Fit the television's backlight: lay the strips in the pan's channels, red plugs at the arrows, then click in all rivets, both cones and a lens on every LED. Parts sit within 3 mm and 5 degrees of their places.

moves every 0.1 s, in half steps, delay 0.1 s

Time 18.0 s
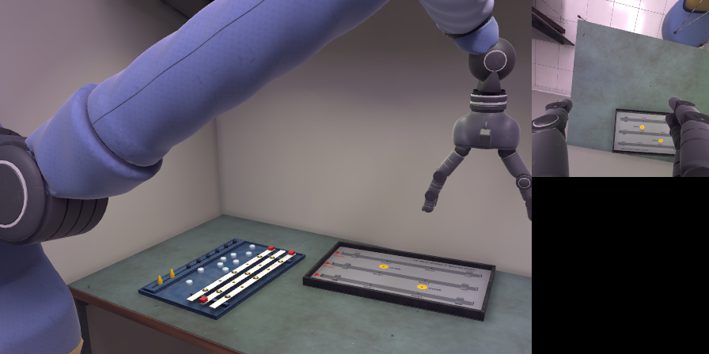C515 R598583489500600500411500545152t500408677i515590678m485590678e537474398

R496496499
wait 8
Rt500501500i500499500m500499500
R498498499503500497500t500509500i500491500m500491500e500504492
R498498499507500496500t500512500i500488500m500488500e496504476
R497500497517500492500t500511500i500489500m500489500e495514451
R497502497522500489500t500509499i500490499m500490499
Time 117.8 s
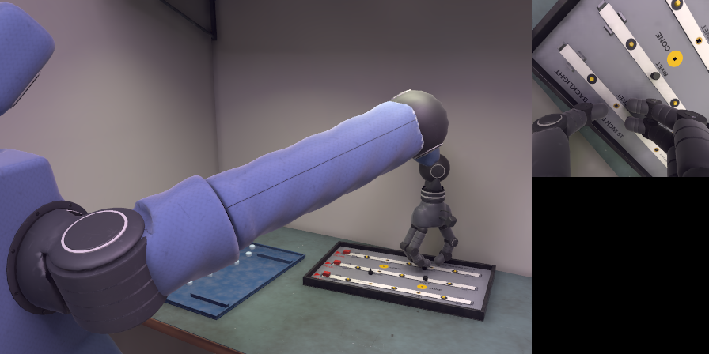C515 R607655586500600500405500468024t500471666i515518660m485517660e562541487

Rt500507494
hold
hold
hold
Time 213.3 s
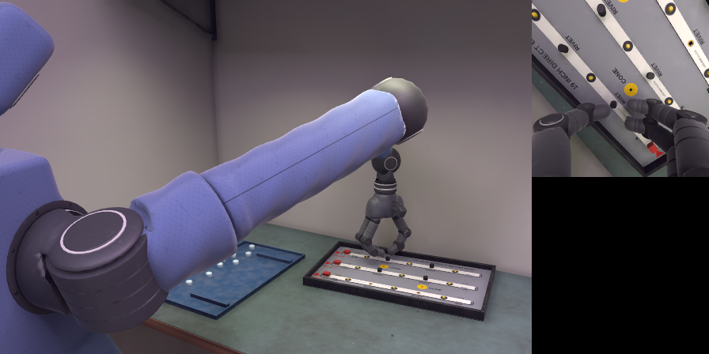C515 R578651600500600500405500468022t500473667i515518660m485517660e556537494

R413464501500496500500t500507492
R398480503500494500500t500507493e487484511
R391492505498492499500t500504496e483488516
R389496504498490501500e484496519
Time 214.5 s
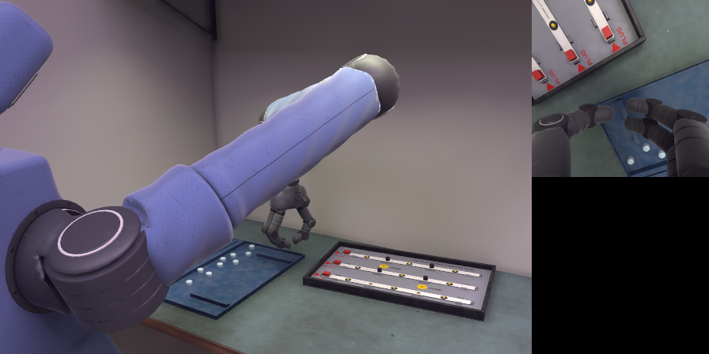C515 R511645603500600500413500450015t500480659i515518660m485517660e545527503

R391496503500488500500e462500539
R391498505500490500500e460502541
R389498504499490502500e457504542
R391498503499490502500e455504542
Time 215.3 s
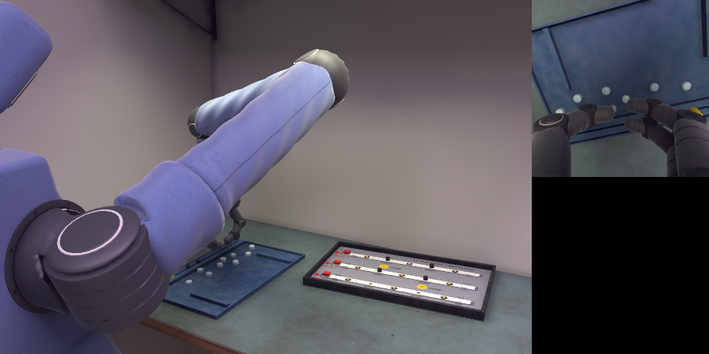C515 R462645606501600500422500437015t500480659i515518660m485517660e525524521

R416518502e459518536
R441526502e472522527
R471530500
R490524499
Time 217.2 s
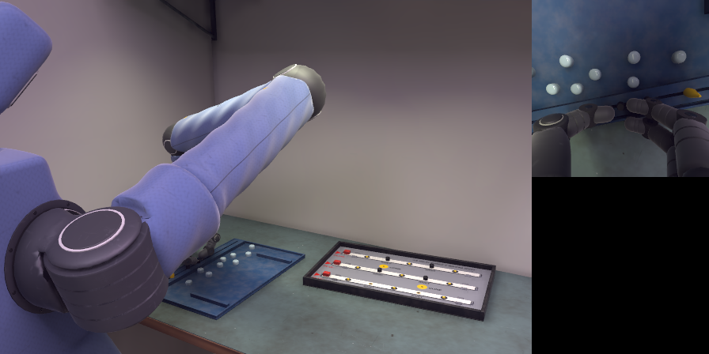C515 R446657606500600499423500436015t500480659i515518660m485517660e515532531

hold
hold
hold
hold
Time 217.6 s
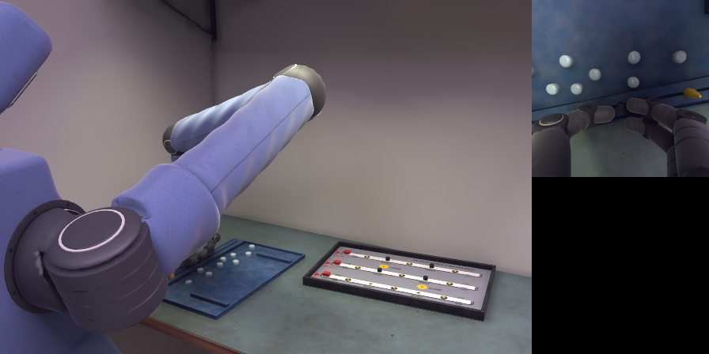C515 R446657606500600500423500436015t500480659i515518660m485517660e515532531

hold
Rt500505500i500495500m500495500
hold
Ri500495500m500495500
Rt500504500i500495500m500495500
Rt500504500i500495500m500495500
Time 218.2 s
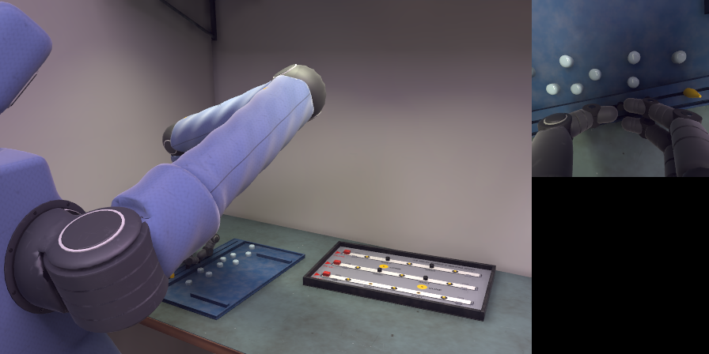C515 R446657606500600500423500436006t500485659i515513660m485513660e515532531

Ri500495500m500495500
Rt500500499i500499499m500500499
Rt500502498i500497498m500500499
Rt500502497i500497497
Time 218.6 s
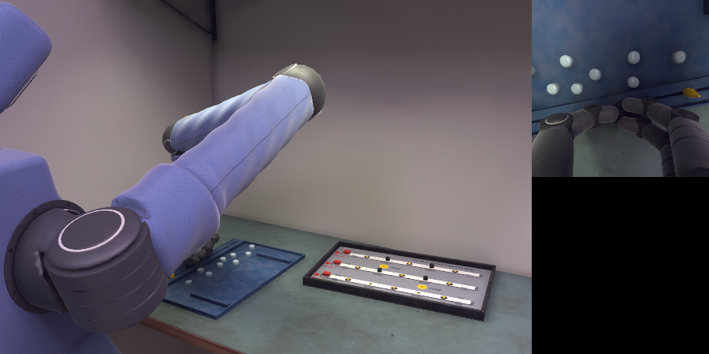C515 R446656606500600500423500436002t500486659i515512661m485509660e515532531

Rt500504498i500496498m500498499
R498496499
R498492499
R498490499i500495498
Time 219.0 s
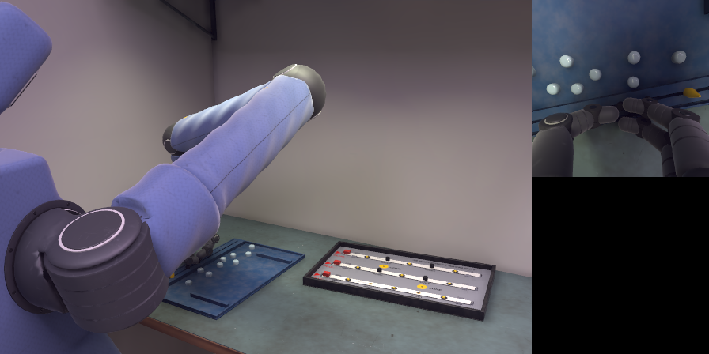C515 R446656607500600500423500436001t500486659i515513661m485508659e515532531

R497490497
hold
R498496499
hold
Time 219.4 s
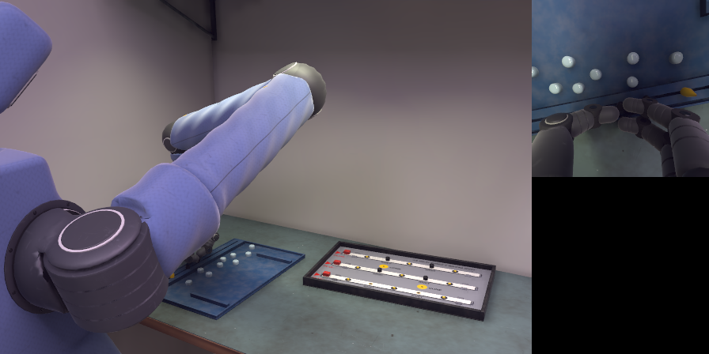C515 R446655606500600500423500436001t500486659i515513661m485507659e515531530

hold
hold
R496492499i500493496m500499499
R499486498t500505497m500498499
R501476496
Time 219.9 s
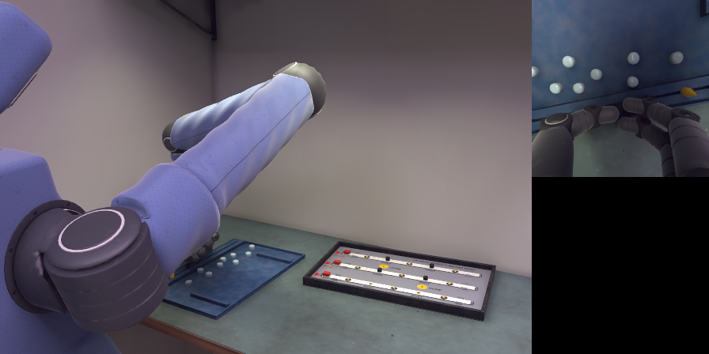C515 R446655606500600500423500436001t500486659i515513661m485507659e515531530

R510466494i500492496
R533460486500502500500e526476474
R560462477500504500500e547476459
R579470468500506500500e561486451
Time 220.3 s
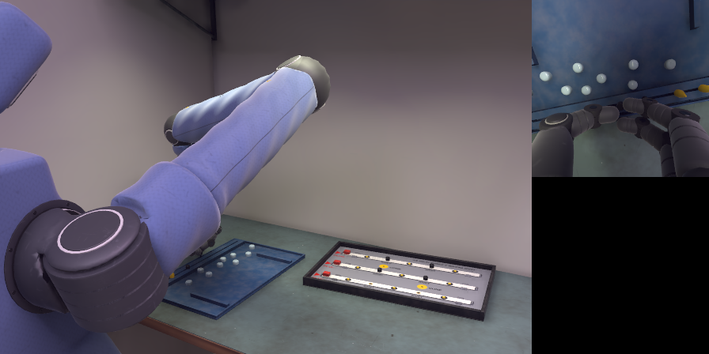C515 R450648605500600500423500436000t500486659i515513661m485506658e518526527

R591482465500510500500e567494446
R595490464500514500500e567500444
R595494464498518499500e565506445
R595496464498518499500e563508445
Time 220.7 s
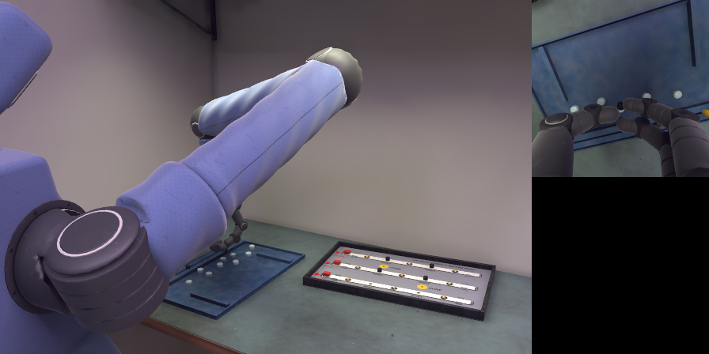C515 R470644598500600500419500442000t500486659i515513661m485506658e533524514

R595498464500518500500e562508442
R596498462500520500500e558508441
R596496462499520498500
R595496464499520498500
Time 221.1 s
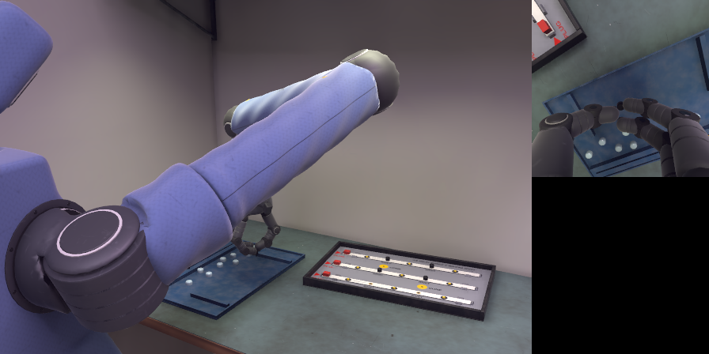C515 R489644590499600500412500453000t500486659i515513661m485506658e547525500

R593498465500520500500
R595498464500520500500e546510438
R593498464501518498500e539506440
R593496464499518498500e537508442
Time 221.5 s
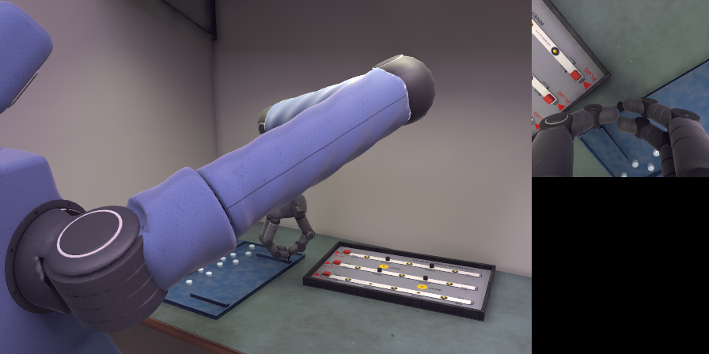C515 R513644581499600500405499469000t500486659i515513661m485506658e558527486

R596496462498520499500e536514444
R595496464500520500500e534514445
R595498464501520498500
R593498464501520498500t500505498i500491495
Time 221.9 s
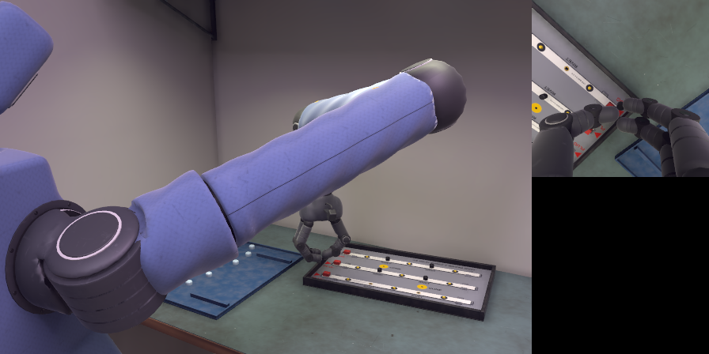C515 R535644573499600500401499483000t500486659i515513661m485506658e566528472

R593498464499520498500
R595496464499520498500e521512454
R594496466500518500500e519510455
R595498464500516500500e518512457
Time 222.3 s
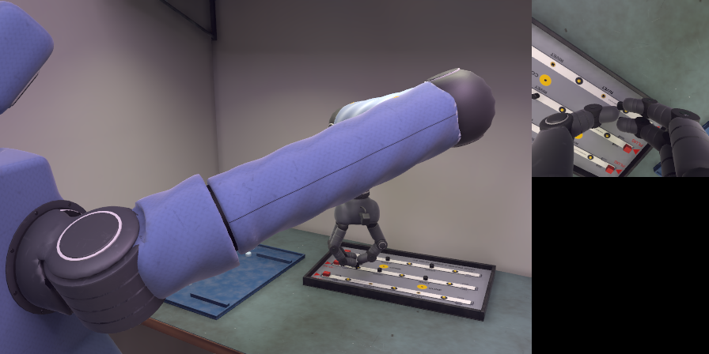C515 R556644565500600500400500498000t500486659i515513661m485506658e572531460

R596500462501516498500e517514461
R591504465501512498500
R586512466499508498500
R567524475499506498500
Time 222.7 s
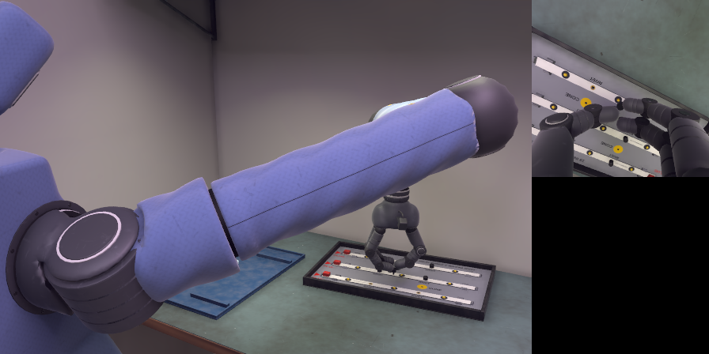C515 R578645557499600500400499509000t500486660i515512661m485506658e575534450

R544532483
R521532491
R505524495
R498510499
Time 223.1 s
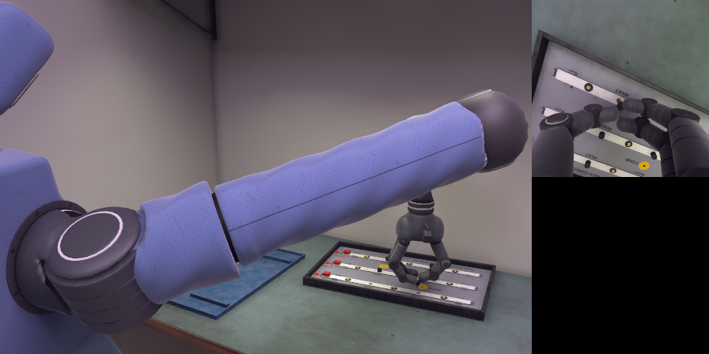C515 R589652553499600499401499512000t500486660i515512661m485506658e577538447

hold
hold
hold
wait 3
R500500500e498500506
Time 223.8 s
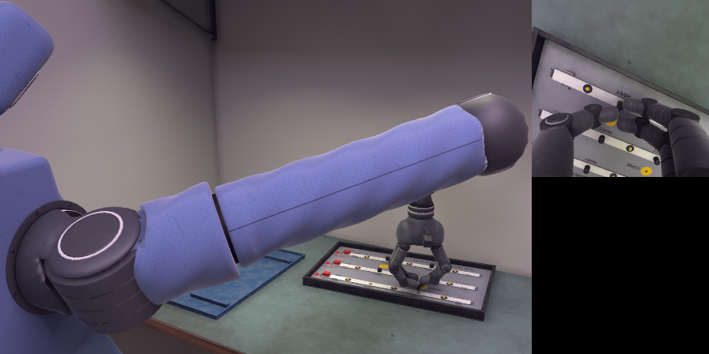C515 R589654553500600500401500512000t500486660i515512661m485506658e578539447

R501504502
R499504502
R498502499
hold
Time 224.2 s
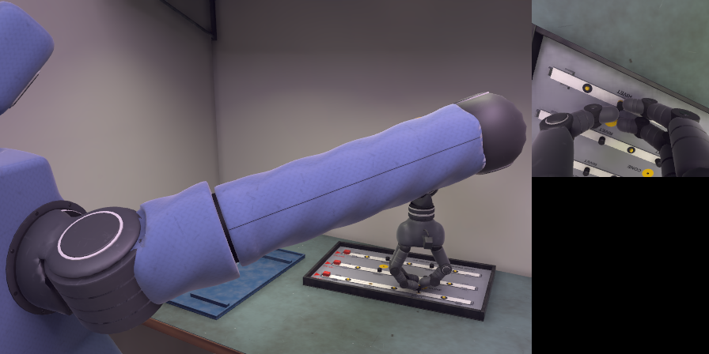C515 R590655553500600499401500512000t500486660i515512661m485506658e577539448

hold
hold
R500500500t500511494i500487493m500495498
R501500498t500517489i500482489m500490495
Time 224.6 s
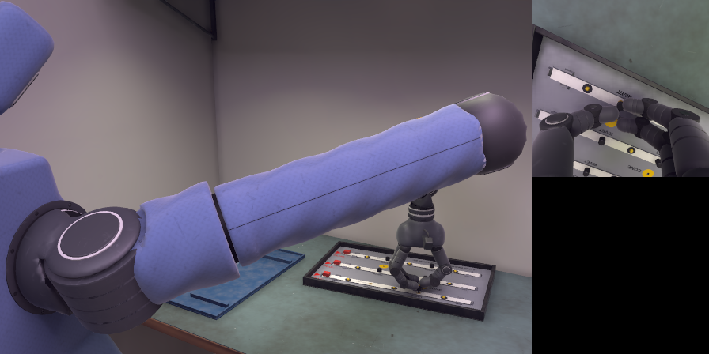C515 R590655553500600500401500512000t500486660i515512661m485506658e577539448

Rt500521486i500479487m500488493
Rt500521485i500478486m500490494
Ri500477486
Rt500521485
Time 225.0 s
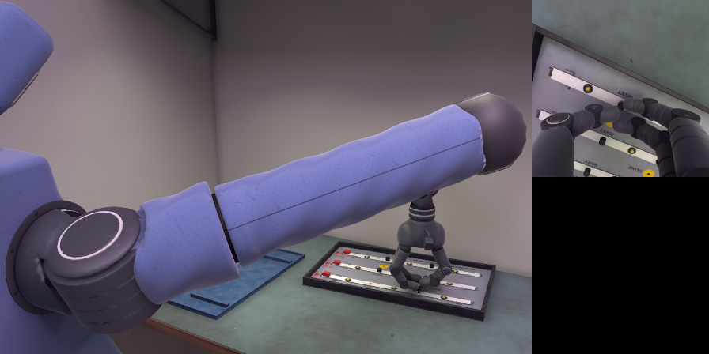C515 R590655553500600500401500512000t500487660i515513661m485499655e577539448

Rm500492495
hold
hold
R498502499i500475485
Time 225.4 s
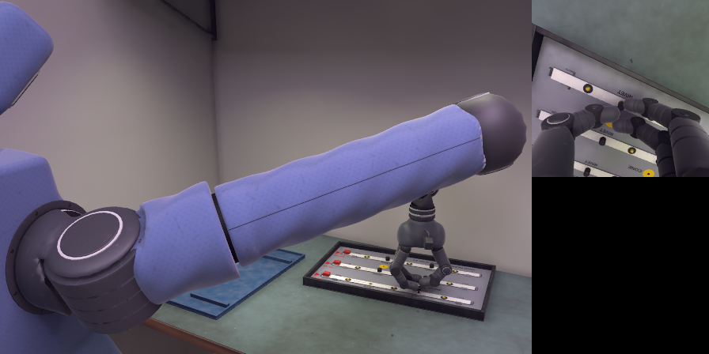C515 R590655553500600500401500512000t500488660i515514662m485499656e577539448

R499506498
R499510498
R499512498
hold
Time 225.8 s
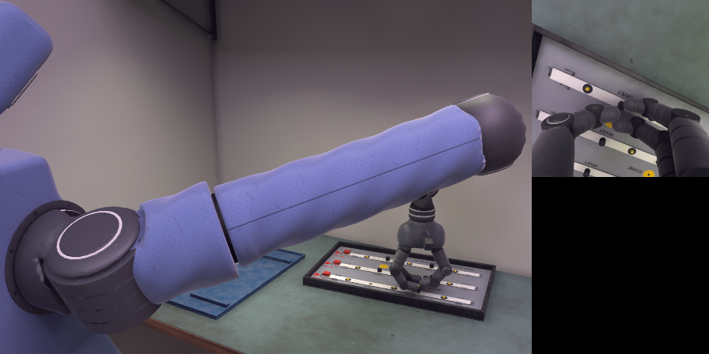C515 R590656553500600500401500512000t500488660i515514662m485499656e577540448

hold
R499504498
R499500498
R499498498
hold
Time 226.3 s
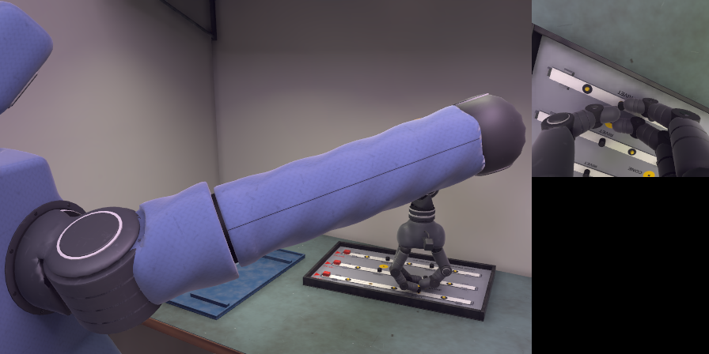C515 R590656553500600499401500512000t500488660i515514662m485499656e577540448

hold
hold
hold
hold
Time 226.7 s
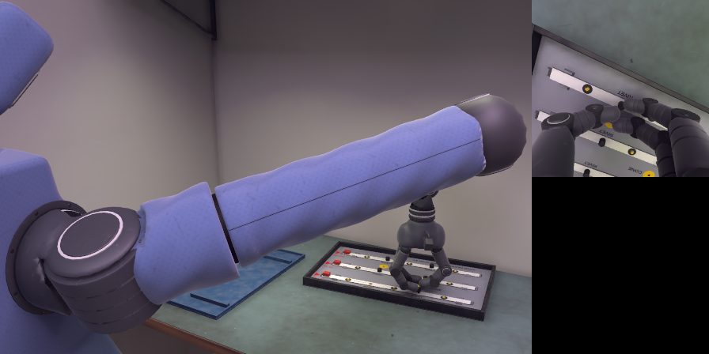C515 R590656553500600500401500512000t500488660i515514662m485499656e577540448

hold
Rt500511493i500486493m500496497
Rt500499500i500499500m500499500
Rt500498500i500501500m500501500
Rt500497500i500503500m500503500
Rt500496500i500505500m500505500
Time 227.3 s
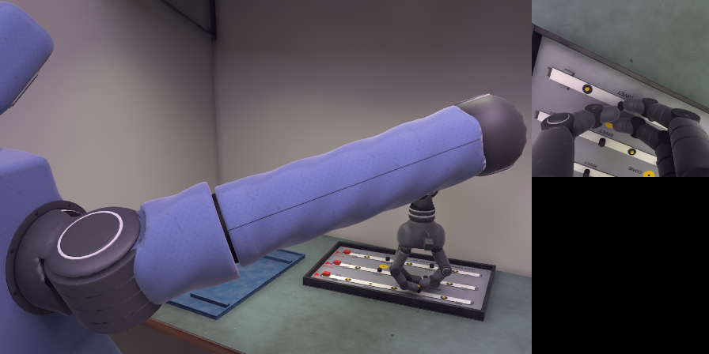C515 R590656553500600500401500512000t500487660i515513662m485499656e577540448

Rt500493499i500508499m500514501
Rt500495499i500505499m500515503
Ri500501499m500513503
hold
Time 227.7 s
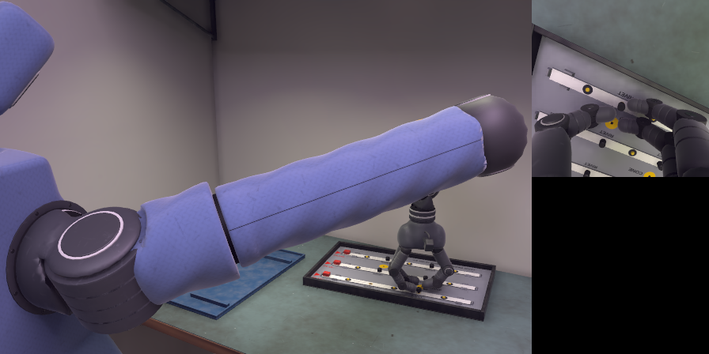C515 R590656553500600500401500512012t500481659i515520661m485510657e578540448

R498496499i500498499
Rm500502501
hold
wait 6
R496488499
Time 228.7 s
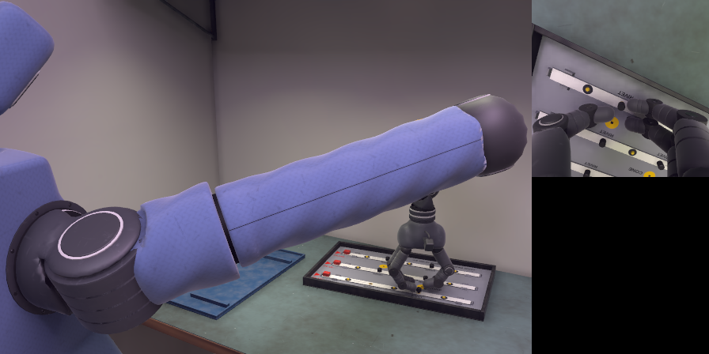C515 R590656553500600500401500512016t500480659i515519660m485518660e578540448

R494480498
R487480494
R477488492
R479498492
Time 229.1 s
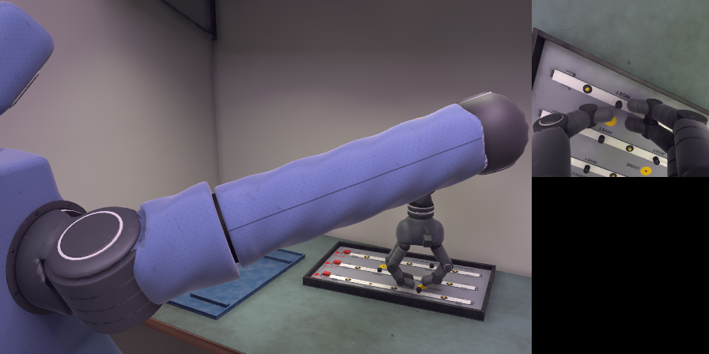C515 R589653552500600500401500512016t500480659i515519660m485518660e577539447

R485504494
R492510498
R496512499
R498512499
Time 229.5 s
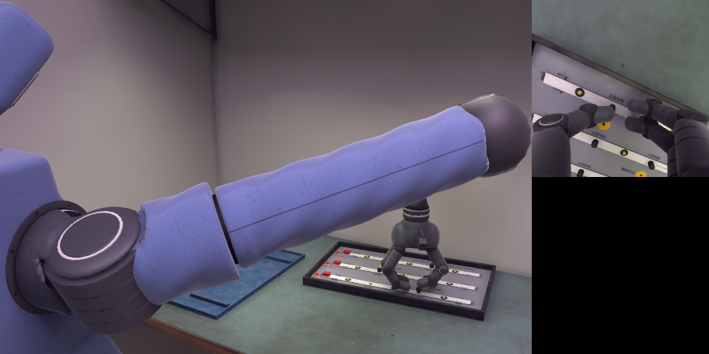C515 R586655551500600500401500512015t500480659i515519660m485518660e578539446

R499518498t500500501
R499524498e500508506
R499526498t500499503e501510504
R497526497t500498505
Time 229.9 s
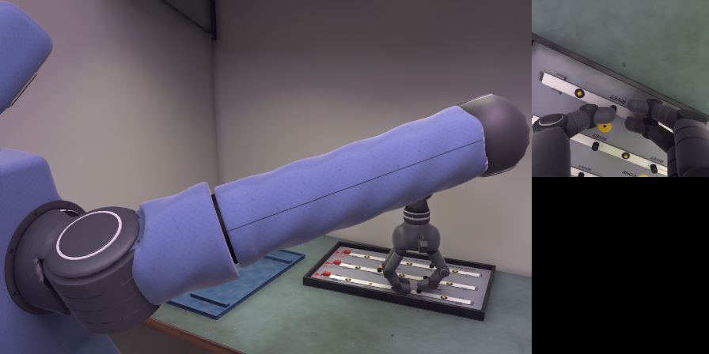C515 R587657551501600500401501512013t500483655i515519660m485518660e578540447

R497526497
Rt500495508
hold
Rt500493510
hold
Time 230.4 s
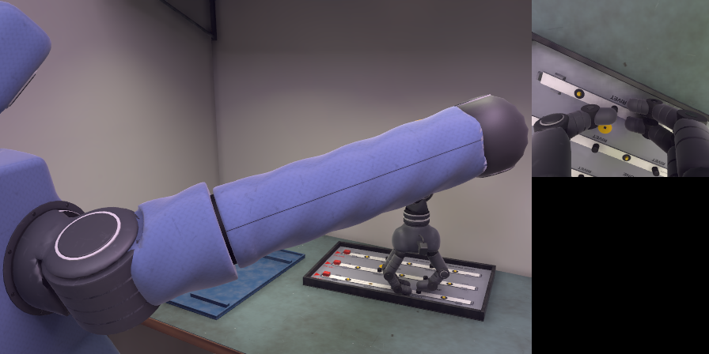C515 R587657551501600500401501512011t500484653i515519660m485518660e578540447

R495522496t500492511
R495512496t500491512
R495498496t500490512
R495476496t500489512
R492456500t500489509
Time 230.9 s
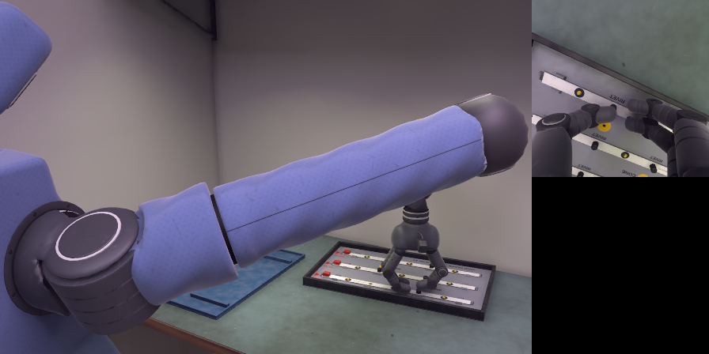C515 R587656551501600500401501512012t500483658i515519660m485518660e578540447

R472450505
R444452514500498500500t500504495e490476512
R419466523500494500500t500507492e489480526
R403478529500490500500e488488536
